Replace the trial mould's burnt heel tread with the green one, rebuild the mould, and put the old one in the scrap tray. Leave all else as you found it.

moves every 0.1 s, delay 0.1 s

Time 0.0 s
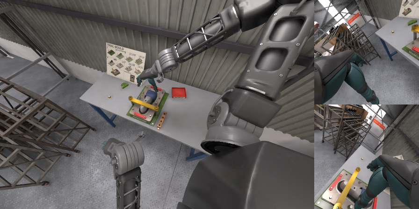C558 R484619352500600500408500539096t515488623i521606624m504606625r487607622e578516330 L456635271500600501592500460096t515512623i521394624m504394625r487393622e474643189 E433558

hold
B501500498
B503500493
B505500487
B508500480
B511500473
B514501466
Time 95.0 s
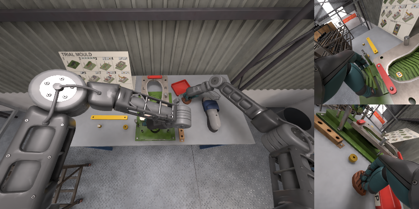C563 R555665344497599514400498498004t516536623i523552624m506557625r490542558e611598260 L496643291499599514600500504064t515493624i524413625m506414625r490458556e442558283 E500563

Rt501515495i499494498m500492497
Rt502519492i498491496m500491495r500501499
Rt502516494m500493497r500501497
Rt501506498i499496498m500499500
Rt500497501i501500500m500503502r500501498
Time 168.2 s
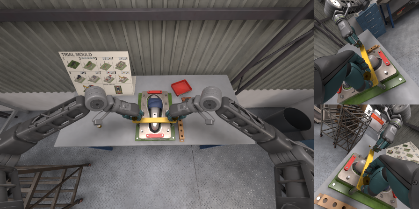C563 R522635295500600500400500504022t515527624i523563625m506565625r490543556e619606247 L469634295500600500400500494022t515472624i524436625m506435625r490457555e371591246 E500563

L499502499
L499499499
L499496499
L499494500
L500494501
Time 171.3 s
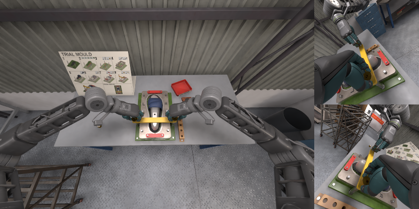C563 R522635295500600500400500504022t515527624i524563625m506565625r490543556e619606247 L469635295500600500400500494022t515472624i524436625m506435625r490457555e371592246 E500563

R499501500500519500500 L500501500500521500500
R499500500500527500500 L499501500500533500500
R500500500500531500500e508497492 L499501500499543500500e523504527
R500499500500530500500 L500501500499549500500
R499499500500527500500 L500500500500550500500
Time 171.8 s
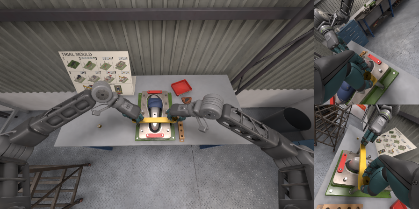C563 R522636296500600500409500541022t515527624i524563625m506565625r490543556e622605243 L469636295500600500409500540022t515472624i524436625m506435625r490457555e377594253 E500563

R499500500500526500500 L500500499500550500500
R500500500500526500500 L500501499500550500500e535497528
R500499500500526500500 L500500499500550500500e531482528
R499500499500527500500 L500500499500550500500e527464528
R499501500500531500500 L500500500500550500500e527454526
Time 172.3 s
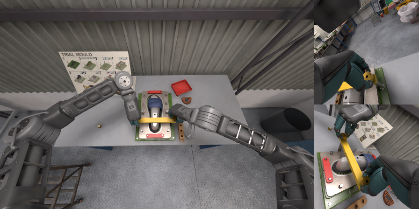C563 R522636296500600500440500580022t515527624i524563625m506565625r490543556e620609243 L469636295501600500479500598022t516473624i524436625m506435625r490457555e395592269 E500563

R500500500500536500500 L500500500500548500500e526451521
R500499500500542499500 L500500500500538500500e522459514
R500499500500545499500 L500499500500527500500e515469508
R500500500500535500500 L500500500501514500500
R500501500499522500500e478509512
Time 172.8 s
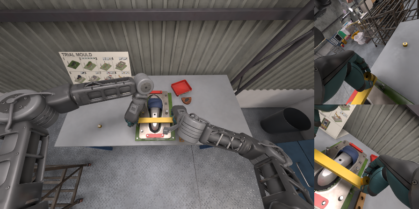C563 R522636296499600500507500600022t516527624i524563625m506565625r490543556e605619250 L469637295500600499553501585022t516473624i524436625m506435625r490457555e407571279 E500563

R499500499499515499500m499483491e494483523 L500499500500501500500i499513495e500498500
R499500499500513499500e505456534 Le500497500
R500500500500513500500e506446534 L500500500
R500500500499514500500e500451529
R501500499499516500500e495455525
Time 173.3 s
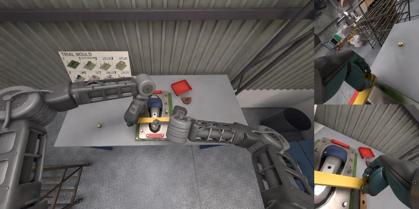C563 R522636296500600501539499592021t516527624i524563625m505564624r490543556e601606263 L469636295500600500557500582022t516473624i525437625m506435625r490457555e408569279 E500563

R501500499499519500500e489455524 Li497512496m499515493
R501500500499516500500t500518495i499493498m501489495e489455520 L500500500500496500500t501481495i498508498m499510496e499497499
R500500499499498500500t499504499i500498499m500497499e501459509 L500500500500486500500t500496499i500502499m500502499e497490498
R500499499499478500500t499499500i500502500m500502500e518471496 L500500499500475500500t501502500i501499500m501499500
R501499499499461500500t500497500i500504500m499503500 L500500499500461500500t501503500i501496500m501497500e481500492
